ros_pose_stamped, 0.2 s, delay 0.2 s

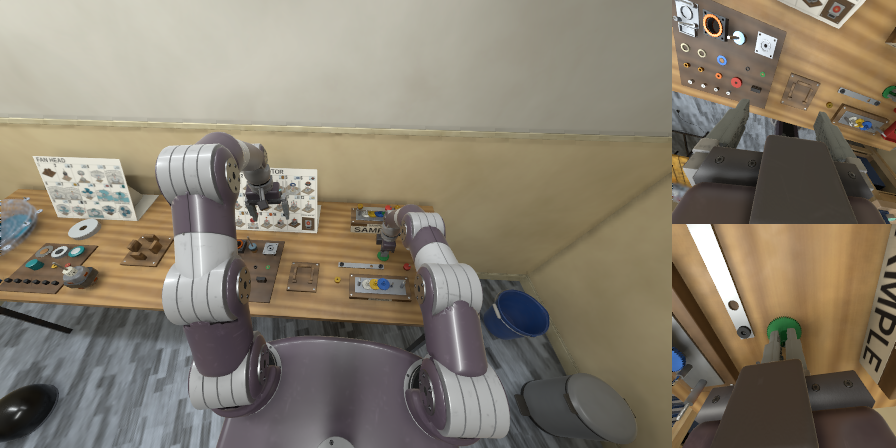R 571 -153 31, 1 0 -100, 100 3 1, 11. L 503 268 306, 0 0 -100, 18 -98 0, 94. Base. Camera 21 8 861, 64 6 -77, 9 -100 0
right_pose: {position: {x: 0.5715, y: -0.1532, z: 0.0305}, orientation: {x: 0.696, y: 0.718, z: 0.002, w: 0.003}}
right_gripper: {position: 0.0107}
left_pose: {position: {x: 0.5029, y: 0.2680, z: 0.3055}, orientation: {x: 0.996, y: 0.088, z: -0.002, w: 0.000}}
left_gripper: {position: 0.0940}
base: {forward: 0.0000, left: 0.0000, turn_left: 0.000}

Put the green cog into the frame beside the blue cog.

right_pose: {position: {x: 0.5574, y: -0.1556, z: 0.0606}, orientation: {x: 0.696, y: 0.719, z: 0.002, w: 0.003}}
right_gripper: {position: 0.0000}
left_pose: {position: {x: 0.5031, y: 0.2679, z: 0.3054}, orientation: {x: 0.996, y: 0.088, z: -0.002, w: 0.000}}
base: {forward: 0.0002, left: 0.0000, turn_left: 0.000}
